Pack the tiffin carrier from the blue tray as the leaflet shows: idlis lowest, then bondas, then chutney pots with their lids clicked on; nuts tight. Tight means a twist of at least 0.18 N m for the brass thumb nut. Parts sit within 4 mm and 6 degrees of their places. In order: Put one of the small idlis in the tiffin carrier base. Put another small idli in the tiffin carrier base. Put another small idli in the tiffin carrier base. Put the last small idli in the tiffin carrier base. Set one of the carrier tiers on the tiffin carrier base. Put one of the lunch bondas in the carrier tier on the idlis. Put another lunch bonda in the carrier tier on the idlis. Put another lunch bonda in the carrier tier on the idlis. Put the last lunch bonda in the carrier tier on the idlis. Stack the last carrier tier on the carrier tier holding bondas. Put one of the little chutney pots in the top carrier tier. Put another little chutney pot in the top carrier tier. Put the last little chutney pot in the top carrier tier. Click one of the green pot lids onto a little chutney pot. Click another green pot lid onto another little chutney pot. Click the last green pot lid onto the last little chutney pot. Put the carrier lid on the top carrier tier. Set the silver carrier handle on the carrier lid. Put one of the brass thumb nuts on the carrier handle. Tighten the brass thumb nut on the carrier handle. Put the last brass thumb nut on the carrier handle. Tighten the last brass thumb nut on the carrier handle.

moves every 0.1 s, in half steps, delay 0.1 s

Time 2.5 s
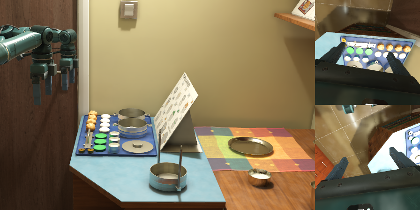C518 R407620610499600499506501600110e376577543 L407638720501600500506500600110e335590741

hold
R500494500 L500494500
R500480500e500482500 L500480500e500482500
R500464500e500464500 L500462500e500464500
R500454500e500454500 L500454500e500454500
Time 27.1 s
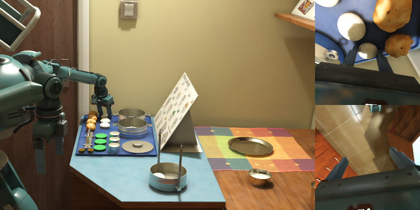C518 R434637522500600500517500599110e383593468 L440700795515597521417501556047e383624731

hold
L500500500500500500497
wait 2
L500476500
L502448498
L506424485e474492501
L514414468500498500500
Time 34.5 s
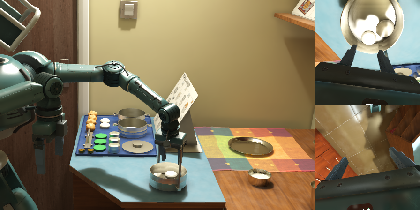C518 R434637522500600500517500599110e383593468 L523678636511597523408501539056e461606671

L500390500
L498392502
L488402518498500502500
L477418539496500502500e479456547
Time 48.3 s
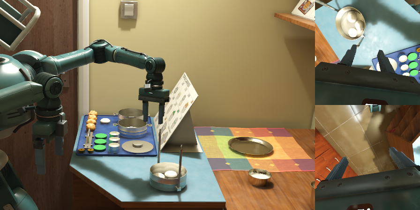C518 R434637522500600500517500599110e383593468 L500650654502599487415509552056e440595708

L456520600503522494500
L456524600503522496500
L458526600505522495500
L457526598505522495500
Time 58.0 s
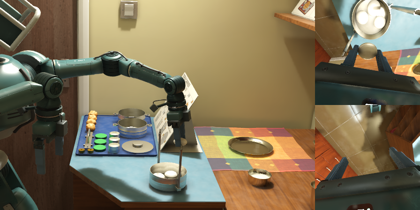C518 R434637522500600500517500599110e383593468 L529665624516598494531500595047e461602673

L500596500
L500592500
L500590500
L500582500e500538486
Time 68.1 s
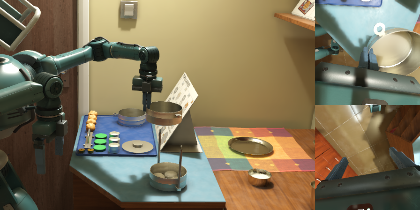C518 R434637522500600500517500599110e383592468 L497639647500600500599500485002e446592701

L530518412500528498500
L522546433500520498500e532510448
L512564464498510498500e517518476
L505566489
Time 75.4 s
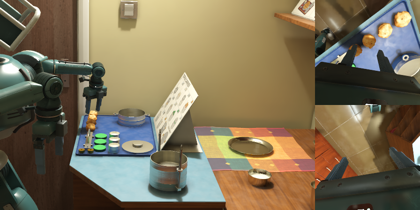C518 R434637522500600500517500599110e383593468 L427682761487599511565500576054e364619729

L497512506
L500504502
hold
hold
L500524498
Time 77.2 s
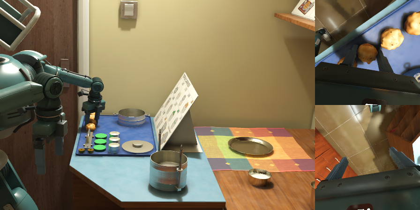C518 R434637522500600500517500599110e383592468 L426699763487598511564500577050e367622729

hold
L500500500500500500497
hold
hold
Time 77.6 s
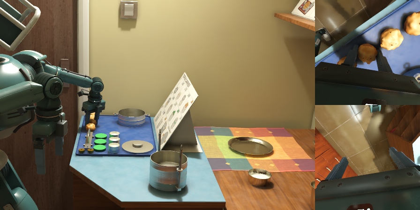C518 R434637522500600500517500599110e383592468 L426699763487598511564500577046e367622729

hold
L500500500500500500497
L500500500500500500496
L500500500500500500508
L500500500500500500508
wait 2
L500476500
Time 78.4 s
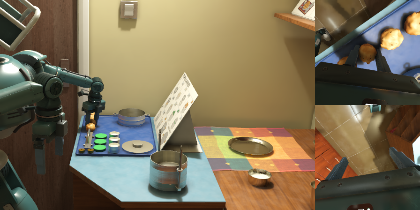C518 R434637522500600500517500599110e383592468 L426699763487598511564500577042e367622729

L502448498500500500508
L510424483
L520414465500498500500e492494499
L537430439500496500500e508496503
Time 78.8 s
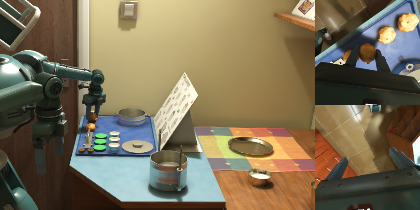C518 R434637522500600500517500599110e383592468 L428685759487599512564499577041e365620729

L550454417498494500500e527496507
L557468406498494502508e539494509
L557470404500494500500e552492510
L557470404500494500500e556490509
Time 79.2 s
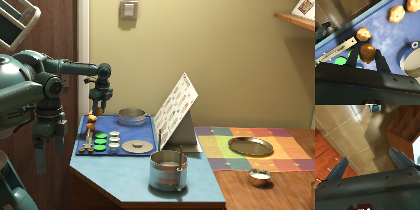C518 R434637522500600500517500599110e383593468 L440676741487598511560499580041e372618731

L557470404498494500500e563486508
L559470406498494500500e571482505
L559472404498494500500e579482501
L557472406500494500500
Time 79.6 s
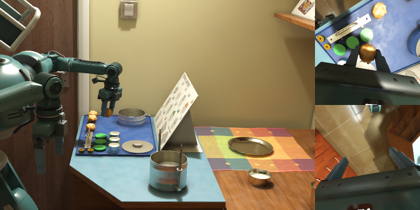C518 R434637522500600500517500599110e383592468 L453670721486598510557500582040e387615732

L557470406500494500500
L557470404498494500500
L557470404498494498500
L557472406500494498500
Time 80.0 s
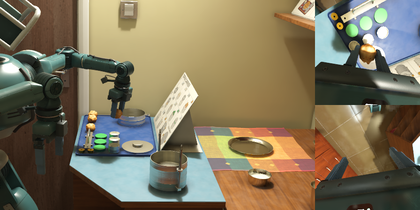C518 R434637522500600500517500599110e383592468 L465663701485598509553500585040e406608729

L557472406500494500500
L557470404500494500500
L557470404498494500500
L559470404498494500500
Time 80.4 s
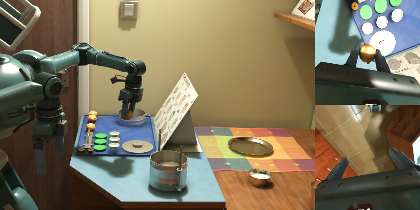C518 R434637522500600500517500599110e383592468 L478657680485598509549500587040e426601720

L557470406500494498500
L557470406500494498500e570470431
L557472406500494500500
L559470404500494500500
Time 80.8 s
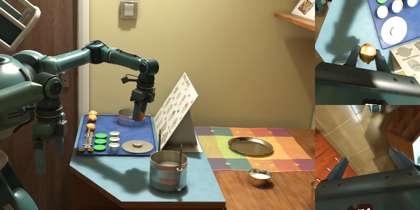C518 R434637522500600500517500599110e383593468 L490651661484598508545500589040e443595705

L557474404500494498500
L557482404500494498500
L555492409
L550504417500496500500e535498409
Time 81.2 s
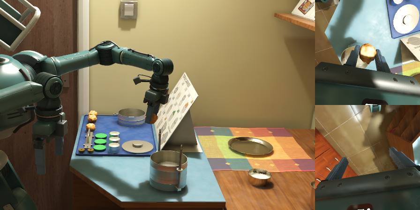C518 R434637522500600500517500599110e383593468 L503647640484598507541500591040e455593685

L540510435
L527516458500498498500
L515520478500498498500
hold
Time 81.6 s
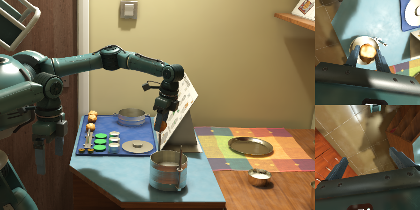C518 R434637522500600500517500599110e383593468 L509650630484598507539500592040e459595673

hold
L500500502
L500500500
L500506500
L500526500
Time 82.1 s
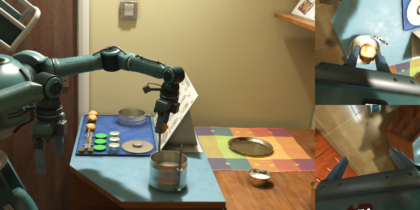C518 R434637522500600500517500599110e383593468 L509650630484598507539500592040e460595673

L500554502
L500584502
L500602500e504544500
L500604500e505544493
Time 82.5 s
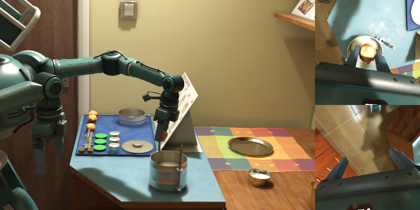C518 R434637522500600500517500599110e383593468 L510664630484598507539500592040e461603673

L500594498e503540492
L500574500
L500552502
L500534500
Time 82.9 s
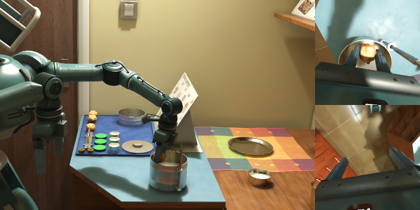C518 R434637522500600500517500599110e383593468 L510682630484598507539500592040e461610671

L500522500
L500510500
L500502500
L500502500
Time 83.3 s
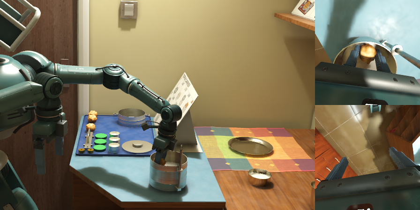C518 R434637522500600500517500599110e383593468 L510686630484598507539500592040e461612671

hold
L500502500500500500510
hold
hold
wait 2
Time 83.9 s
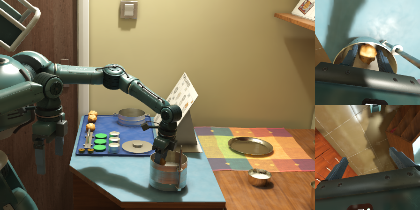C518 R434637522500600500517500599110e383593468 L510686630484598507539500592050e461612671

hold
L500474500
L500446500
L500416500
L500398500e495450511
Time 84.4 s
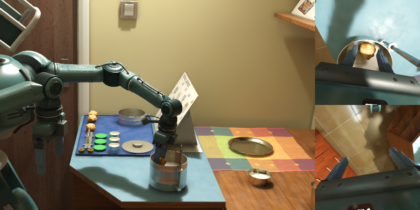C518 R434637522500600500517500599110e383593468 L509676630484598507539500592050e461607673

L500386500e495444507
L497390504e491442507
L487404524498500500500
L474426550498502498500
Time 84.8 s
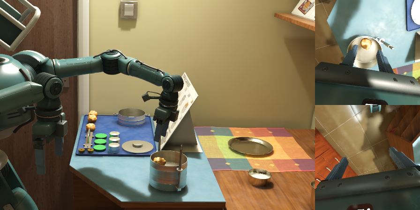C518 R434637522500600500517500599110e383593468 L508653632484599506539500592050e459596676

L459462575498502496500
L451494591498504496500
L447514597496504497500
L448520599495504495500
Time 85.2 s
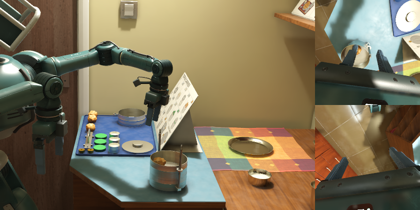C518 R434637522500600500517500599110e383593468 L498649650488599504542501591050e449595697

L448524599497504494500e429518595
L447524597498504496500e424520586
L447524597498502496500e421522576
L447524597498502496500e412524571
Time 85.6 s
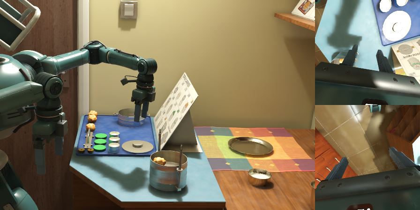C518 R434637522500600500517500599110e383593468 L487654671493600502544501590050e432599716

L447524597497504494500
L447524597497504494500
L447522597498504496500
L447522597498504496500
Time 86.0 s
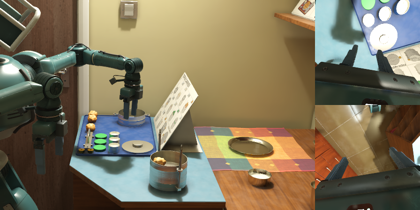C518 R434637522500600500517500599110e383593468 L475659691497600500546501589050e411606728

L447524597498504496500
L445524597497502494500
L447524597497502494500
L447522597497504494500
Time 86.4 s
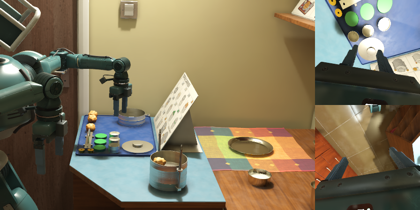C518 R434637522500600500517500599110e383593468 L463664712502600498548501588050e390614732

L447522597498504496500
L447522597497504494500e425530493
L447524597497502494500
L447524595497502494500
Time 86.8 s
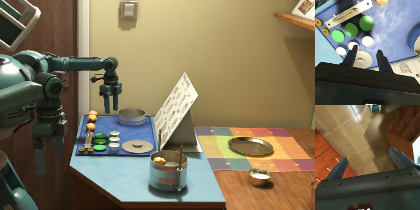C518 R434637522500600500517500599110e383592468 L451669732506600495551502586050e374620731

L447524597497504494500
L447522597497504494500e463514490
L449522597499504494500e471512491
L449522595499504494500e479512492
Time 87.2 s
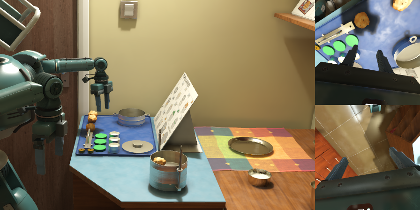C518 R434637522500600500517500599110e383593468 L440674753510599492553501585050e365622728

L447522595499504494500e487506495
L449524593497502494500e498504498
L457526580498502496500e508504501
L467528562500502498500e514508502
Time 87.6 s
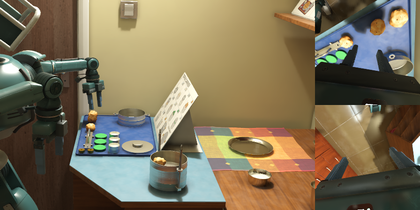C518 R434637522500600500517500599110e383593468 L429680772514599490555501584050e364624728

L481526541502502498500e510506501
L490522521
L497512508
hold
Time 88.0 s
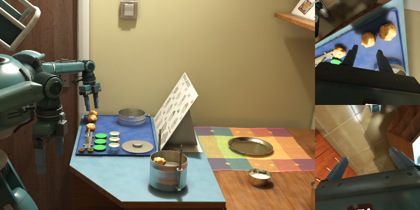C518 R434637522500600500517500599110e383592468 L425684777515598490556500583050e366625728

hold
L500524500500500500504
L500548500
L500560498
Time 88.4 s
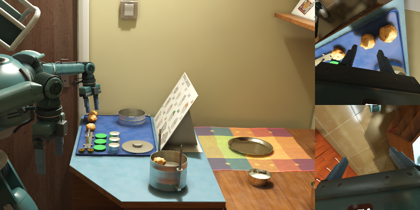C518 R434637522500600500517500599110e383592468 L426689777515598490556500583054e367626728

L500556500
L500544500
L500528500
L500514500
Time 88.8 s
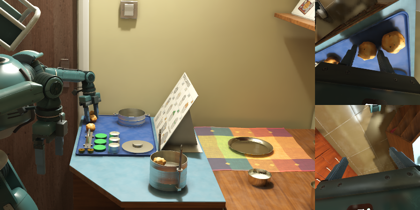C518 R434637522500600500517500599110e383592468 L426699777515598490556500583054e369628728

hold
hold
hold
L500500500500500500497
L500500500500500500496
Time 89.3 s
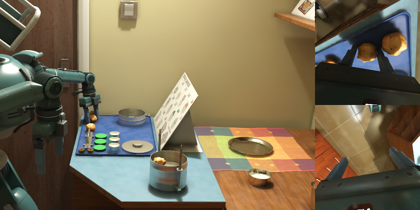C518 R434637522500600500517500599110e383592468 L426699777515598490556500583051e369629728

hold
L500500500500500500497
hold
L500500500500500500497
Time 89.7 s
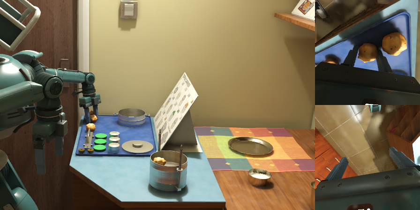C518 R434637522500600500517500599110e383592468 L426699777515598490556500583046e369629728

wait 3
L500500500500500500497
L500500500500500500496
L500500500500500500508
L500500500500500500508
hold
hold
L500476500
L502450496500500500508
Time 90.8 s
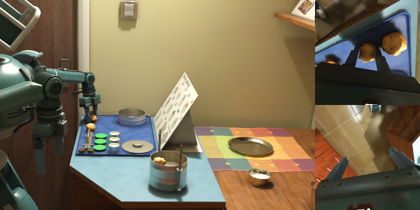C518 R434637522500600500517500599110e383592468 L426699777515598490556500583042e368628728

L508428485
L520420469500498500500e482484500
L537434443e484492498
L551456421498498500500e492496499
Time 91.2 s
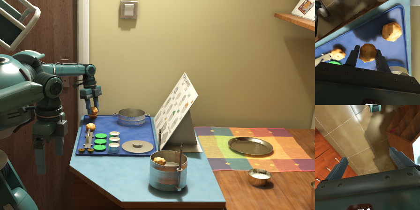C518 R434637522500600500517500599110e383593468 L429684773515598491555499584041e364625728

L556470413498496500508e498496500
L558474410e508498503
L559474408500498500500e515496504
L559474408498498500500e523492507
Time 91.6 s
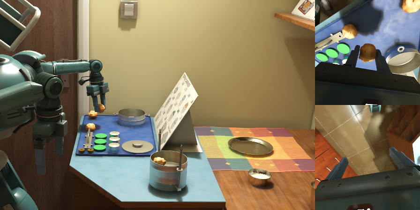C518 R434637522500600500517500599110e383592468 L441677755515598491553499585041e365624728

L559474408498496500500e531494508
L558474410
L560472410500498500500
L558474410500496500500
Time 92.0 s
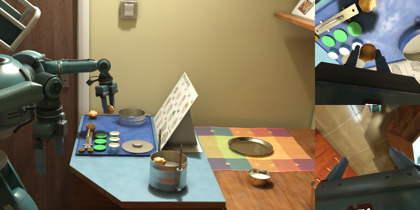C518 R434637522500600500517500599110e383593468 L454671736515599491551500586040e373621730

L558474410
L558474410498498500500
L558472410498498500500
L558472410500496498500
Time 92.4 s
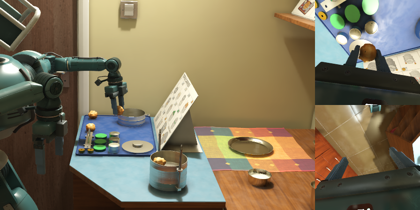C518 R434637522500600500517500599110e383593468 L467665717515599492549500587040e387616732

L558472410500496498500
L558474410
L558474410498498500500
L558472410498496500500
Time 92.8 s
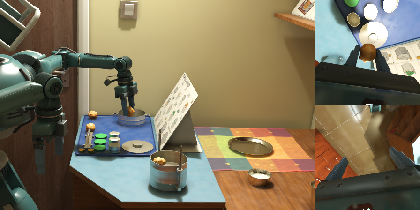C518 R434637522500600500517500599110e383593468 L479660697515599492547500588040e404609730

L558472410
L558474410500498498500e586456459
L560474410500496498500e583456454
L558470412
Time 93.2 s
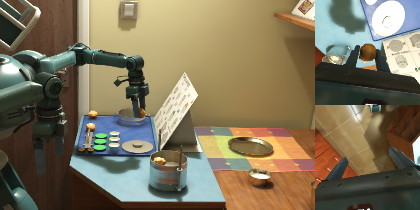C518 R434637522500600500517500599110e383592468 L492654678515599492545500589040e423600722

L556474411500498500500
L558474410500496500500
L560478410
L559482408e565474422
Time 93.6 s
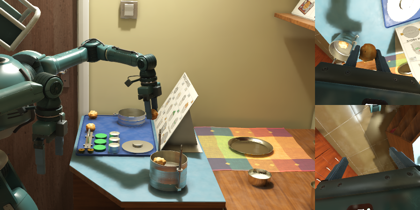C518 R434637522500600500517500599110e383592468 L505648659515599492543500590040e440594708

L559490408500498498500
L559496408500496498500
L557500408500496500500
L556500413
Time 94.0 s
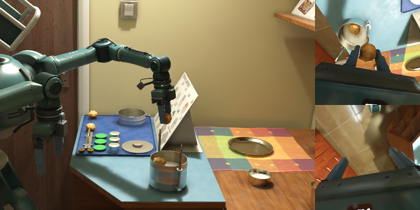C518 R434637522500600500517500599110e383592468 L518646640515599493541500591040e453592689

L547506426500498498500
L537512441500498498500
L526516463500498498500
L516518480
